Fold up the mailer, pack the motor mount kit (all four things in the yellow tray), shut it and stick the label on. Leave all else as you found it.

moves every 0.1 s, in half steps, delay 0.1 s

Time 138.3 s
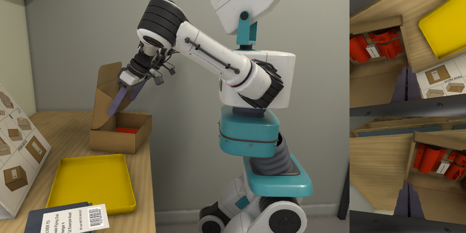C516 R453565540446584508484499401002e525502598 L444565480446584506489500401002e493491405

R473522499502506532500 L473524506504494532500
R475526505505498536500 L474528501503502536500
R477526507507496535500e493528506 L476528501502504538500
R479528506509494535500e491534504 L477530498501506536500
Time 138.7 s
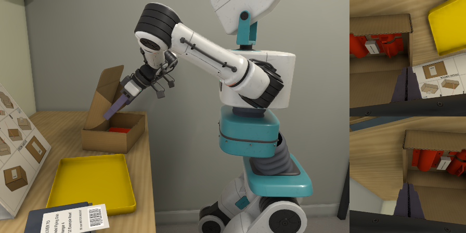C516 R447569540429569512480497402002e523507599 L439570481428569507493503400002e490495408

R483528507511492534500e493538506 L479530496499508537500e482530522
R489526508512490530500e495538507 L485528495497510533500
R493522507511490522500e500532508 L491524496495510526500
R496512503507494513500 L495516497497506515500
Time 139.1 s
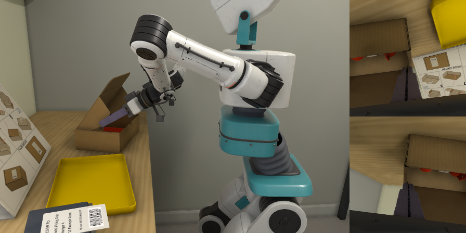C516 R444576541413548512487500401002e522515600 L436576480413549512486499401002e486501411

R498504500
hold
hold
R498500498500500498540
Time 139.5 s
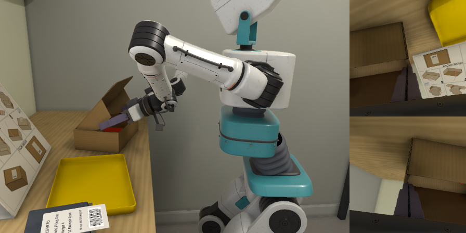C516 R444577542411545511488501401002e522516601 L436577480412545513485498401002e486502411

R498500498500500498540
R500502500500500498540
R500502500502498498540
R500500500502500498534
R500500500500500500500
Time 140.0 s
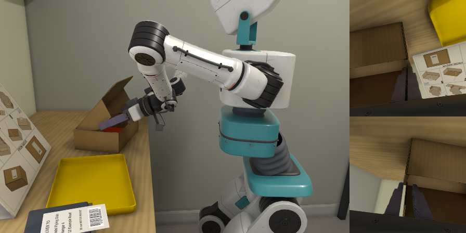C516 R444577541411545511489502401041e522516600 L436577480411545513485498401002e486502412

R504500499
R536496497
R566490501499500496500e520490516
R558484535498500478500e562466543
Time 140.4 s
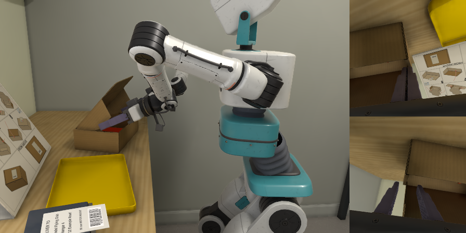C516 R449576541412545510489501401046e524516602 L436577480411545513485498401002e486502412

R537478570498500462500e600450561
R520464569501492457500e604454552
R510452547509480462500e582462532
R500440522518466470500e554464514
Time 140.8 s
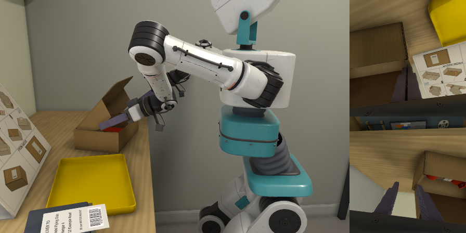C516 R457569553426566508494505400046e544506613 L436577480411545513485498401002e486502412

R497432505524456477500e531464500
R495430497527452480500e514462491
R495430495529452480500
R495430495529452480500
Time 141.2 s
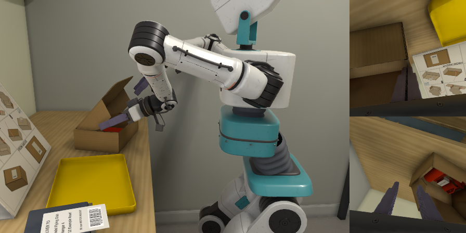C516 R456554554437578498528521406046e548498612 L436577480411545513485498401002e486502412

R495432495527452480500
R494436491527452480500
R493442483527452480500
R488448470527452480500
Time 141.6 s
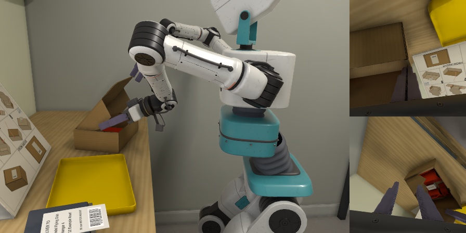C516 R455539553451587495562531428046e542491605 L436577480411545513485498401002e486502412

R483456455527454482500
R476470429524460485500
R470486410520466486500e430466408
R468498402518470488500e433474401
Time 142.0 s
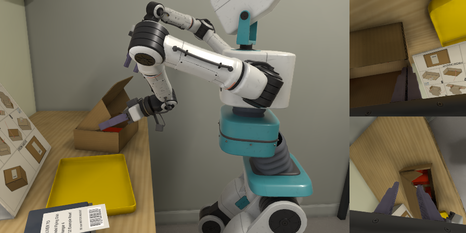C516 R451531540464593497585531458046e528483588 L436577480411545513485498401002e486502412

R468502402516470491500e439484398
R468502402516470489500
R471506408514474491500
R486532442509484494500
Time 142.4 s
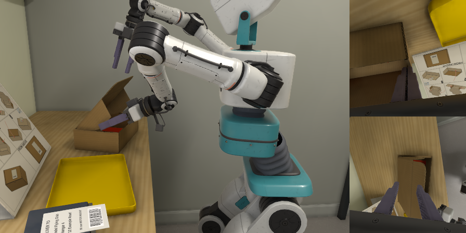C516 R444531519473596502595527482046e515481565 L436577480411545513485498401002e486502412

R502556481
R515568501
R520568500498500502500
R508568500500500502500
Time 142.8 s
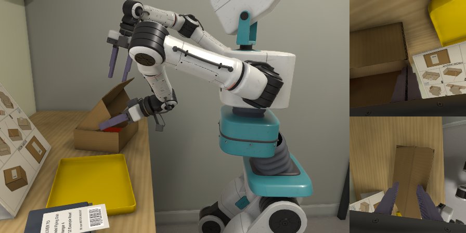C516 R446542514474597503596526487046e513484567 L436577480411544513484498401002e486503412

R491568504501500504500
R475562505
R465554507
R461552508
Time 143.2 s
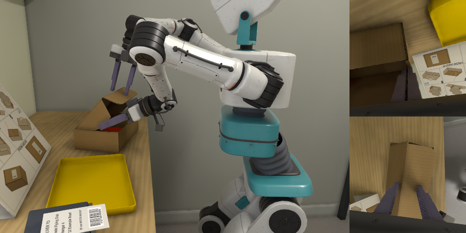C516 R445554514474596504596527488046e511489568 L436577480411545513485498401002e486503412

R465548507e486518493
R477534507
hold
hold
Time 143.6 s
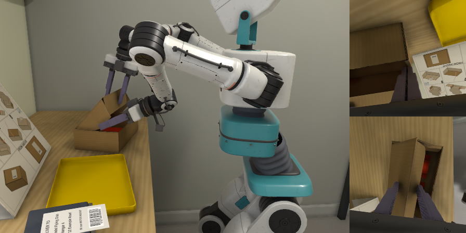C516 R439561514473596503596527488046e509492567 L436577480411544513485498401002e486503412

hold
R496506503500502502504 L498502500500500498524
hold
hold
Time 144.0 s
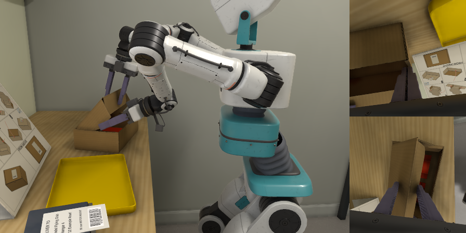C516 R439561514472596504595528487046e509492567 L436577480411544513485497401004e486503412

hold
hold
hold
L520498498
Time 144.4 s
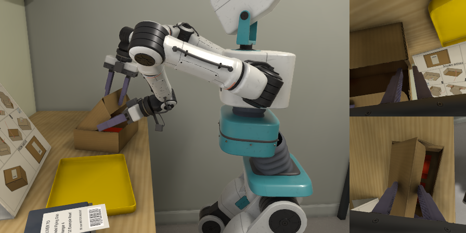C516 R439562514473596504595528487051e509492567 L436577480412545513485498401026e486502412

L553492491
L557486468498500490500e516474470
L530482437494500471500e542450416
R496500503500500500500 L507478415490502461500e566448374
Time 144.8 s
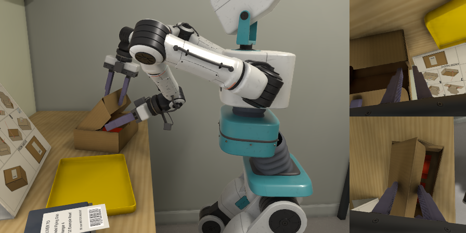C516 R439562514473596504595527487051e509492567 L445575475414550512484497401026e490497403

L497474407487510464500e578478360
R500506502502500508500 L494472407480522473500e581510365
R508514500502500520500 L490472408473532485500e579538376
R515524501504502528500 L490474408468540492500e577554395
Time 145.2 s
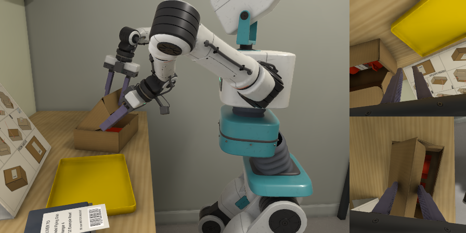C516 R439562514469595504594531488051e510491569 L444569456430570513472490405026e507498374

R518532500504502530497 L489478406468542494500e576556413
R520536500506500529496 L492482402465538497500e570546433
R518540500506500529508 L496490399460530502500e560538451
R516540501504500528500 L497498396456524507500e553540461
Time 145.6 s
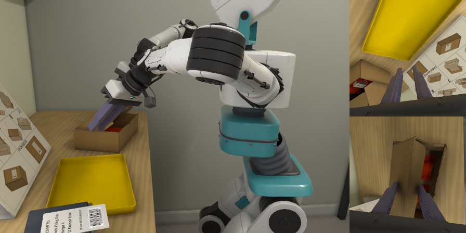C516 R443569514447585507584553489049e513487571 L443565435436576514446470421026e523508358

R514540499503500524500 L501506392453518511500e550550465
R514532499502502508500 L500508390452516514500
R512522500499502484500 L500510390454514513500
R513512502496500468500 L503512391454514513500
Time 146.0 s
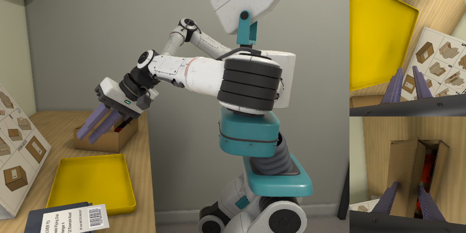C516 R446575514437577509577563490051e512488570 L443566411431572498440442445026e536520351

R513502502494500462500 L504510391454514513500
R515500501494502460500 L503510391454514513500
R514498499494502460500 L501510394456514513500
R516500499494500460500 L502508418465510509500
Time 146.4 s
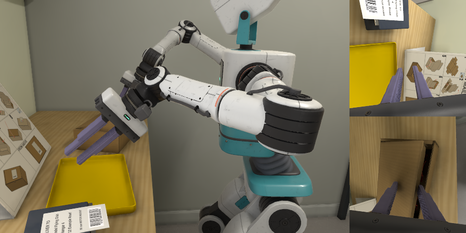C516 R448575514459591505590541488051e511491572 L443568387423562484443422475026e553534348

R516504497494500460500 L502504461482504504500
R514510497494500460500 L500500492
R510514498494500462500
R508520498495500464500
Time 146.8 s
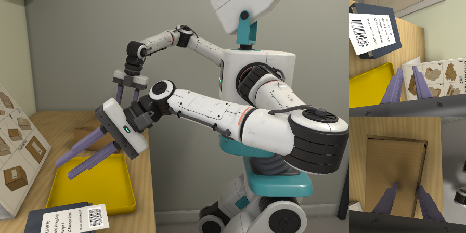C516 R451576513486599502598514487050e507497568 L444569379421557479444418486026e557536348

R506522499495500466500
R504522499497500474500
R502522498497500486500
R502518498499500494500
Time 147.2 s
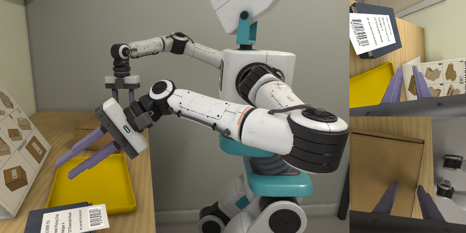C516 R451580513507600499599493487049e502504563 L444569379421557479444418486026e556536348

R502512500499500496500
hold
hold
hold
R502482498
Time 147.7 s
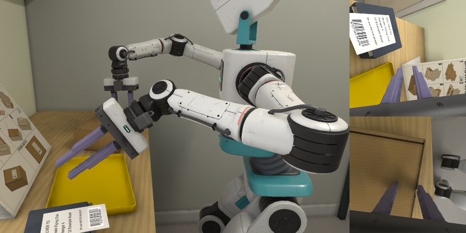C516 R452581513507600499599493487049e502504563 L444569379421557479444418486026e556536348

R502460500
R500444500e509472492
R500446500
R500466498
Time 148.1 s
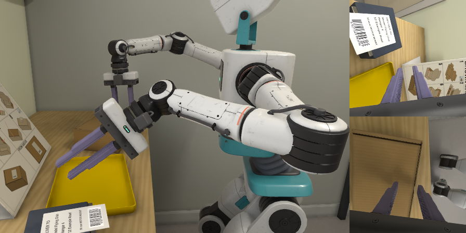C516 R452572513508600499599492487049e504500562 L444569379421557479444418486026e556536348

hold
hold
hold
B496500503
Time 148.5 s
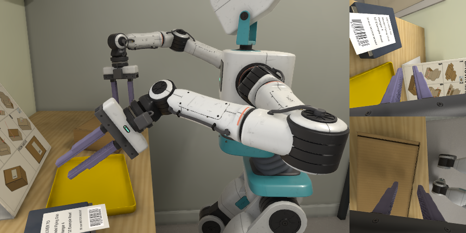C516 R452570513509600499599491487049e504499561 L444569379421557479444418486026e556536348

B483500510
B467499519
L506496499500500502500 B455499526
L506498499 B452499528
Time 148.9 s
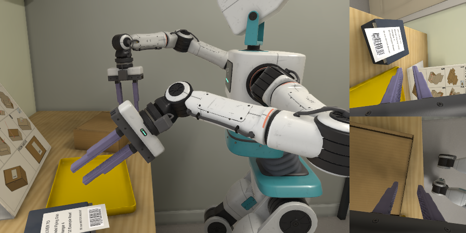C516 R463570505509600499599491492049e512499556 L461569371422557475445418483026e575536346

B458499525
B471499518
L494500501 B487500508
hold
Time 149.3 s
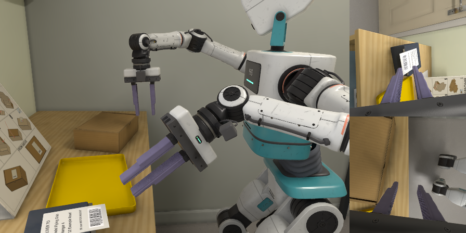C516 R476569497508600500600492497049e522499551 L482568364423557471447418480026e597536344

hold
hold
hold
R500500500
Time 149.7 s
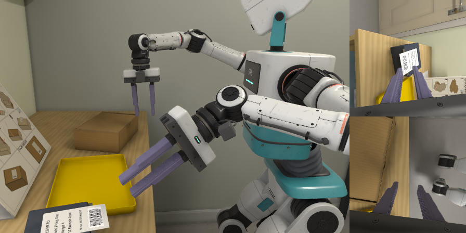C516 R474570497509600500600491497049e521499551 L480569364423557471446418480026e596536344

hold
hold
L480522492500500500514
L460544486
L458544486
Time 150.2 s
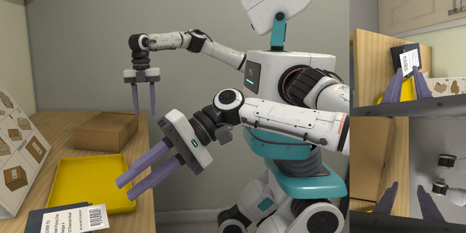C516 R474570497509600500600491497049e521499551 L476573362423557471446418480034e593534344

L463532487
L467526488
L469524488
L480516494502502500500
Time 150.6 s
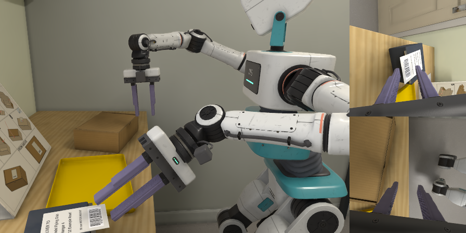C516 R474570497509600500600491497049e521499551 L469580359423557471446418480040e586530344

hold
L500498500500500500500
hold
hold
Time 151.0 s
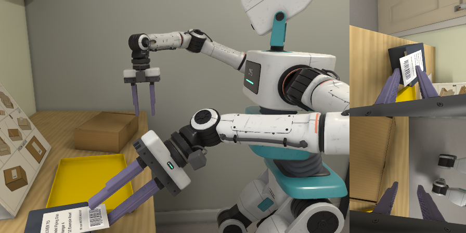C516 R474570497509600500600491497049e521499551 L468580359423557471446418480040e585530344

R500500500500500500460 L500500500500500500460
R500500500500500500460
R500500500500500500460
hold
hold
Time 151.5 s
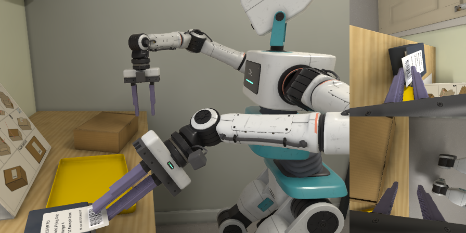C516 R475569498509600500600491497044e521499551 L468579359423557471447418480003e585530344

R498502498500500500467
hold
hold
hold
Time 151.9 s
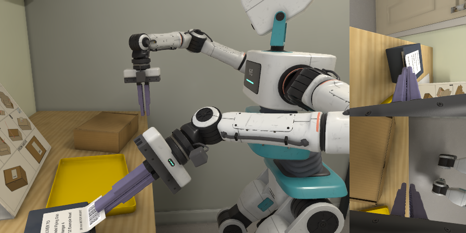C516 R475570497508600500600492497009e521499551 L468578359422556471448417480000e586530344

hold
R495500503 L500514500
R477500519493502506500 L502496500
R460498537486506511500 L504472501
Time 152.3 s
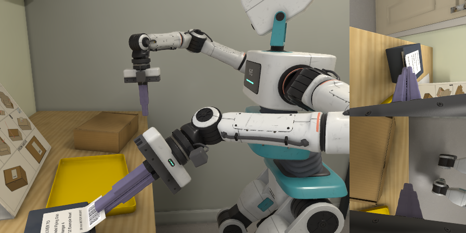C516 R474569498508600499600492497000e522499553 L468578359422556471448417480000e586530344

R454496546482508514500 L513434505
R454494546483508516500 L525414513
R452496544485506515500 L520418537500504500500
R450498547485506515500 L509434564500506500500
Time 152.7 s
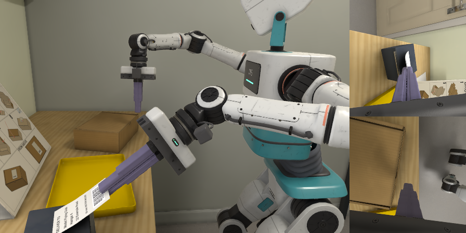C516 R464569508497599486600502492000e524501566 L471564361423557472446418480000e588530344

R450498547482508514500 L491460587500508500500
R452498546482508514500 L480486602500510500500
R450496547483508516500 L473500608500510500500
R450496547483506516500 L473500608500510500500
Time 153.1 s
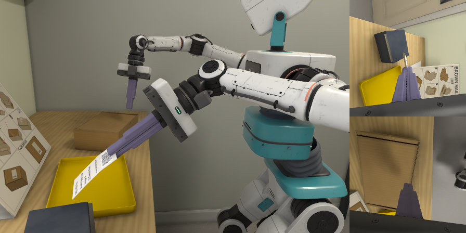C516 R453568518485596474598511486000e527505576 L469557381421557477445418484000e574522345

R452496546483506516500 L473500609500512500500
R452498544485508515500 L473500608500512500500
R450498545485508515500 L473500608500512500500
R450496547483506516500 L475500607500512500500
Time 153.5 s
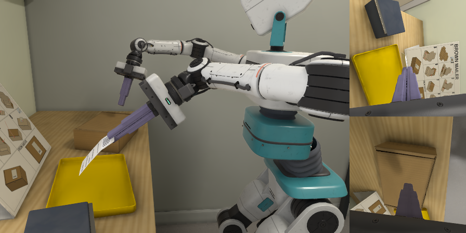C516 R442567528473589464596520479000e529511583 L463557405420557483444418488000e554513354

R450496547483508516500 L475500609500512500500
R452496546482508514500 L473500608500512500500e425470564
R452496544483508516500 L473500608502512500500e431472571
R454498544485506515500 L473498608502512500500
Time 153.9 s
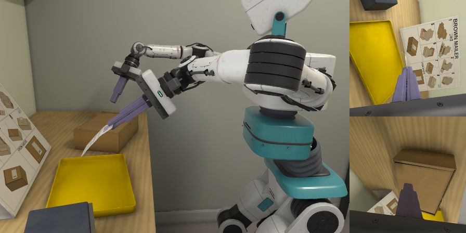C516 R431566538462580454592527471000e531517587 L457557428419557490443418493000e537507368

R471498528489504508500 L475500607500512500500
R489500508496502503500 L475500607500512500500
L475498607500512502500e451492581
L473498608500512502500e458492584
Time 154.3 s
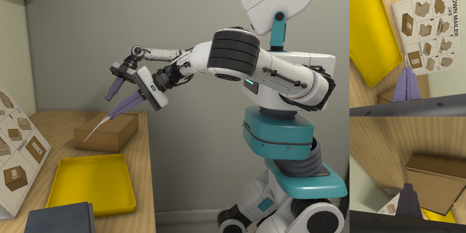C516 R426566543456575450589530467000e530519587 L451557452418558497442418498000e525505385

L473500608500512500500
L475500607502512500500
L475498607502512502500
L475498607500512502500
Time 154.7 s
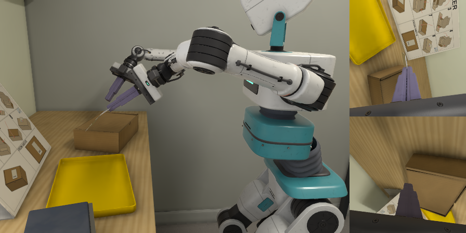C516 R426566543456575451589530466000e530519587 L445557475418558504442418503000e517506403

L475500609500512500500
L479500606500510500500
L485504595500506502500
L491504586500504502500e500510580
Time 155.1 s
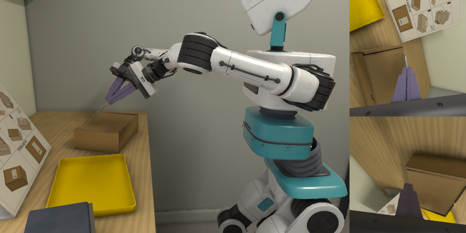C516 R426566543456575451589530466000e530519587 L440557499419558509442419507000e515508423

L494506581e506508578
L495508575
L497506546
hold
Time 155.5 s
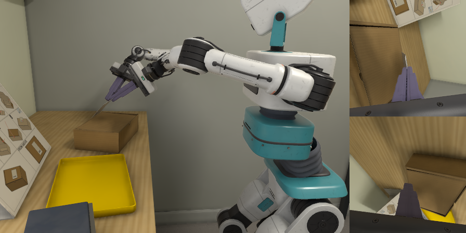C516 R426566543456575451589530466000e530519587 L439559516419558510443418508000e516511438

L500498498
hold
hold
hold
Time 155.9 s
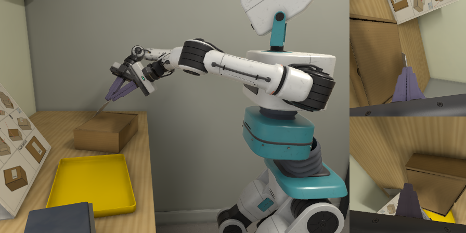C516 R426566543456575451589530466000e530519587 L439559516419557510443418507000e516511438

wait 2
L498500500
hold
L500500500
hold
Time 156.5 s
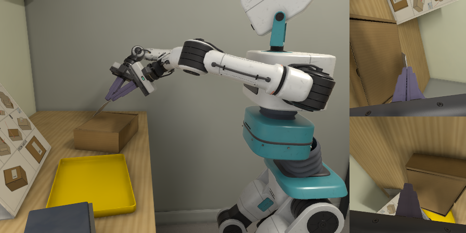C516 R426566543456575451589530466000e530519587 L439559516419557510443418508000e516511438

L500510500
L502526500
L508538498
L518538496
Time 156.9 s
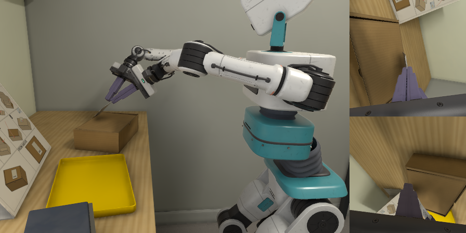C516 R426566543456575451589530466000e530519587 L439563516419557510443418508000e515513438

R498504482 L524536497
R495512454e491494486 L524536497
R492518432 L524538495
R489518427 L522536496
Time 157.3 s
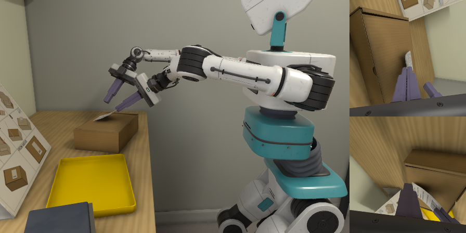C516 R425568534456575451589530466000e528519584 L444571515419557510443418507000e515515436

R490522429 L518528498
R490524433 L508514498
R494530448 L502504500
R497538474
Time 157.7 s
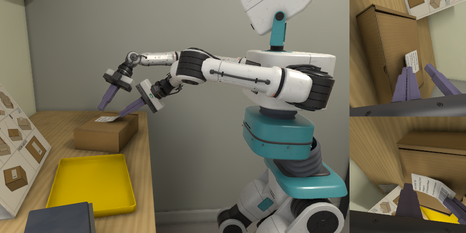C516 R423574520456575451589530467000e524520577 L447575515419557511443418507000e514517436

R498538492
R502530498
R500516500
hold
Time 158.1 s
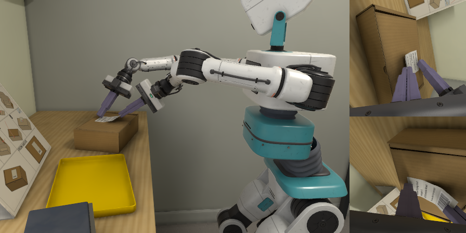C516 R423579519455575450589531466000e524523577 L447575515419557510443418507000e514517436

hold
L500500500500500500516
hold
R500514500
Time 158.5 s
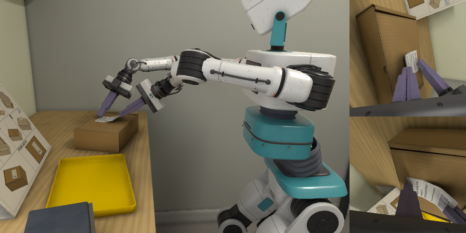C516 R423579519455574450589531466000e524523577 L447575515418557510444418507000e514517436

hold
hold
hold
L512494498500500498500
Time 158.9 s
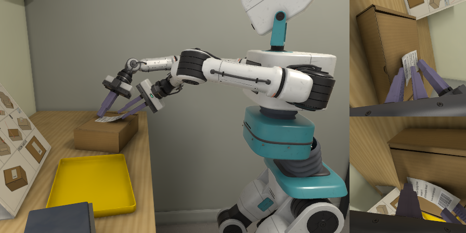C516 R423579519455574450589531466000e524523577 L447575515418557510444418507016e514517436

L535482491
L557488478501500494500
L570512461499500486500
L560544461497500484500
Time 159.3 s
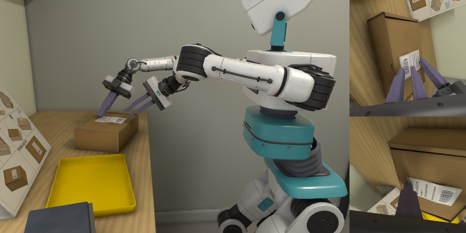C516 R423579519455574450589531466000e524523577 L458573510421561511440421508016e514513430

L534576477
L509580492
L488554500
R510514498 L480528502
